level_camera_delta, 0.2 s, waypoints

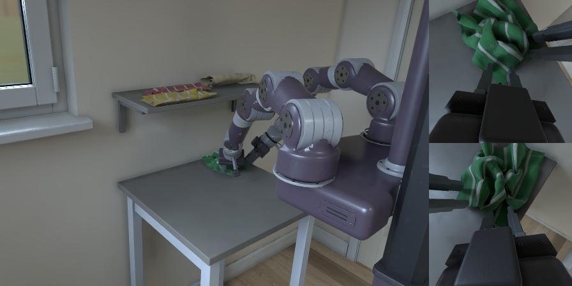R 163 607 1406, -61 79 10, 16 0 99, 31. L 89 606 1332, 0 79 61, 100 0 0, 34. Base. Camera 1407, 2 35 94, 100 -5 0

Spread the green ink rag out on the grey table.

R500503500 L501503500 B500500500
